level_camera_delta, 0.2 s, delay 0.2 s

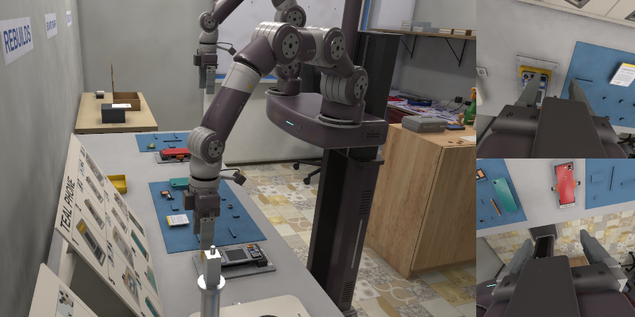R -99 250 1360, 0 100 0, -32 0 95, 94. L -53 481 753, 0 100 -1, -33 1 95, 57. Base. Camera 534, 2 35 94, 100 -6 0

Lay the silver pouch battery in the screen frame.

R500500500500500500500 L458500575500500500500 B500500500
